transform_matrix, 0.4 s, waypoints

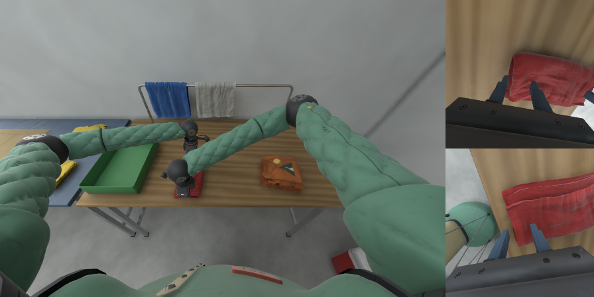R 496 170 55, 12 0 -99, 99 1 12, 44. L 696 168 55, -12 0 -99, -99 -1 12, 44. Base. Head 0 46. Camera 146 4 727, 69 0 -73, 0 -100 0
right matrix: -0.007 0.993 0.120 0.496 1.000 0.007 0.002 0.170 0.001 0.120 -0.993 0.055; gripper: 0.044
left matrix: 0.006 -0.993 -0.121 0.696 -1.000 -0.006 0.000 0.168 -0.001 0.121 -0.993 0.055; gripper: 0.044
base: 0.000 0.000 0.000
head: 0.000 0.803

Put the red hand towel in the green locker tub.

right matrix: -0.008 0.993 0.120 0.496 1.000 0.008 0.002 0.169 0.001 0.120 -0.993 0.052
left matrix: 0.004 -0.993 -0.121 0.697 -1.000 -0.004 0.000 0.168 -0.001 0.121 -0.993 0.051
